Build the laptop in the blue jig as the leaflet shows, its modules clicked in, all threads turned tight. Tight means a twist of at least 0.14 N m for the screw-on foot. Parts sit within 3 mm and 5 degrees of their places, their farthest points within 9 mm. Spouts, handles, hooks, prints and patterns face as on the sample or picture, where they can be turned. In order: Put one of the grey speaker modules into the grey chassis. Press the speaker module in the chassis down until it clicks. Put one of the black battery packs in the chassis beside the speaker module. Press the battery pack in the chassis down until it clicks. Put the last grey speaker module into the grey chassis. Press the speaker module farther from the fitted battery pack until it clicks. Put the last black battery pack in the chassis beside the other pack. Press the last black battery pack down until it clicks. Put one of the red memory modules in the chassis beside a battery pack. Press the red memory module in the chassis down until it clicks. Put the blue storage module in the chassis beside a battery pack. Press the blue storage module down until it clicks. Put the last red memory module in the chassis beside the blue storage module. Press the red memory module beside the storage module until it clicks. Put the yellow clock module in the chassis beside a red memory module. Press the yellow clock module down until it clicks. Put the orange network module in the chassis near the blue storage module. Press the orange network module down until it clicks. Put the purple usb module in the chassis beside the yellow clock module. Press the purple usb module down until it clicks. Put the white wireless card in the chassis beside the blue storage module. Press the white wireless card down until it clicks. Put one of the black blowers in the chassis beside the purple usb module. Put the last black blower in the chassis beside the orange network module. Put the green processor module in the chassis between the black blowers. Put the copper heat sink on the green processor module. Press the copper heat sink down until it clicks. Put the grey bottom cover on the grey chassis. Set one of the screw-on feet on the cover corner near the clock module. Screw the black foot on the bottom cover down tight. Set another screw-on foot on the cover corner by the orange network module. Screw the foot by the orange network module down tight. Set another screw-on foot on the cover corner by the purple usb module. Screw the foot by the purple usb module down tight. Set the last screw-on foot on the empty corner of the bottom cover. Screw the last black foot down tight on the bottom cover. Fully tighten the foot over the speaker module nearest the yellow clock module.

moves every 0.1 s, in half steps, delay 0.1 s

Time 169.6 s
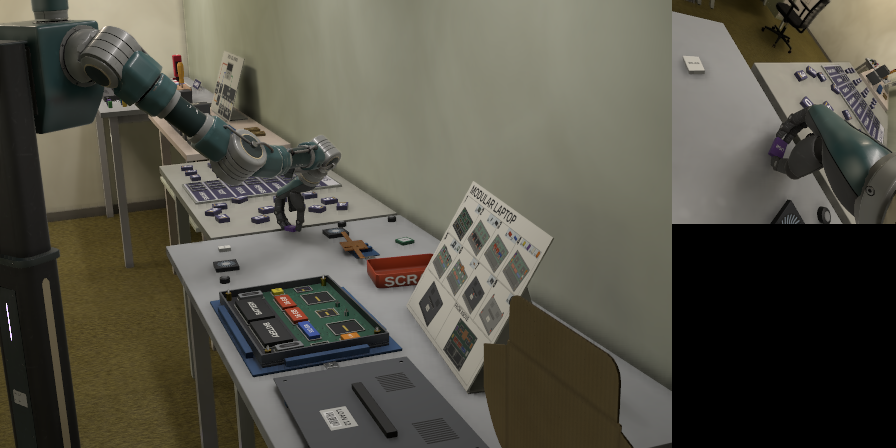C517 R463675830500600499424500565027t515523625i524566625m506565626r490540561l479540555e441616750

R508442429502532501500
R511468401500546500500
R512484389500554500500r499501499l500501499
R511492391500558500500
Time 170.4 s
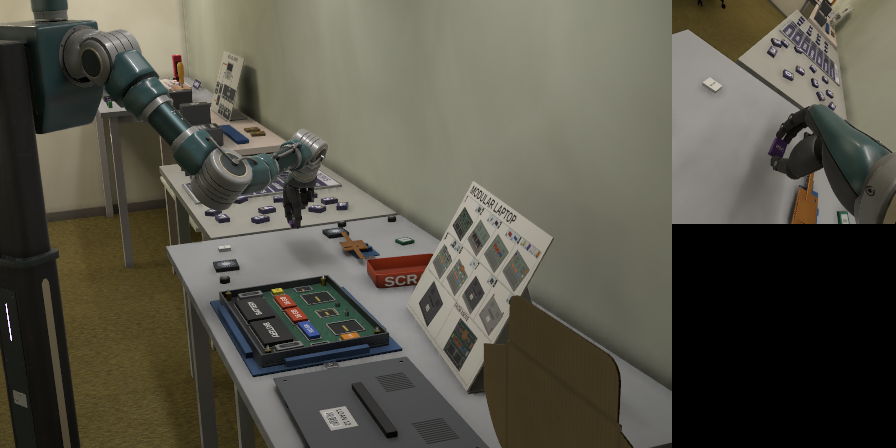C517 R468666792500600500482500598027t515523625i524566625m507565626r490541558l478541552e434616698

R510502389498560499500
R510502389497560500500
R508500391497558500500e421490423
R508502391499558502500e411500436
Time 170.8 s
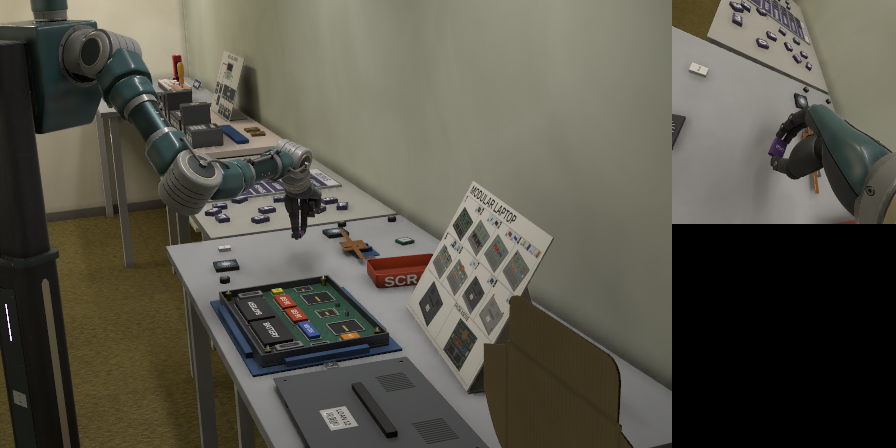C517 R470666771500600500523500597027t515523625i524566625m507565626r490541558l478542552e421612679

R508502391498558499500e405506449
R507502390497558500500
R507502393497558500500
R507502393499558502500
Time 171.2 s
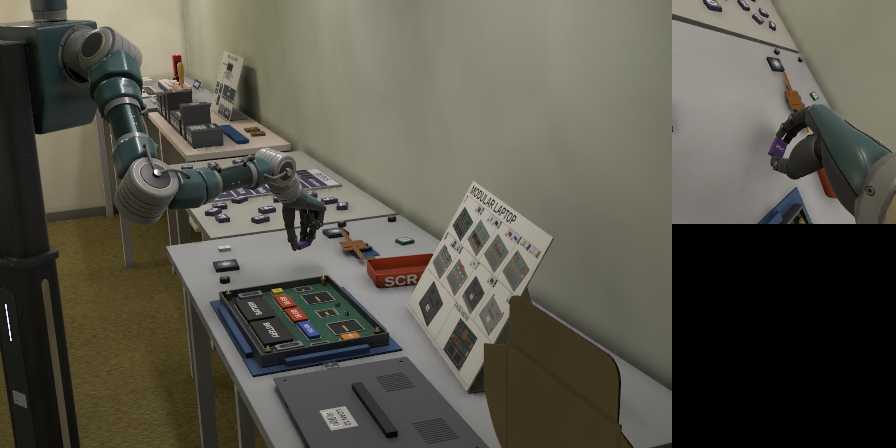C517 R473665749500600500559500580027t515523625i524566625m507565626r490541558l478542552e402613670

R507502393499558502500
R507506393497558500500
R506510394497556500500
R504520408498546499500
